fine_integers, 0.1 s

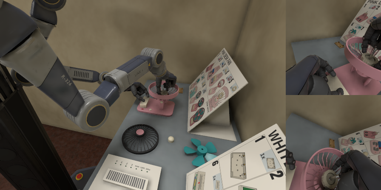R 493 126 107, 0 -1 -100, 81 59 0, 31, tips 15 15 124, 14 78 125, 6 43 74, -10 40 63, -21 39 56. L 409 183 46, 52 -49 -70, -70 -71 -2, 18, tips 19 -24 124, 17 -71 125, 6 -44 73, -9 -40 64, -21 -40 58. Base. Camera 263 -472 490, 17 83 -54, 97 -22 -3
49314,12588,10665,14137,27969,-101,3100,1489,1458,12432,1448,7815,12524,642,4299,7363,-992,4023,6336,-2127,3908,5637,40878,18323,4572,24614,-10185,10518,1822,1933,-2421,12372,1739,-7111,12499,642,-4374,7272,-944,-4003,6436,-2082,-3977,5793,0,0,0

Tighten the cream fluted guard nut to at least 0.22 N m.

49319,12541,10512,7635,30476,-37,2941,1489,1658,12432,1448,7615,12524,643,4397,7474,-992,4023,6636,-2127,3908,5937,40521,18022,3514,24605,-10141,10145,2376,1531,-1973,12434,1543,-7340,12544,645,-4377,7195,-950,-3993,6436,-2055,-3980,5798,-5,1,-3
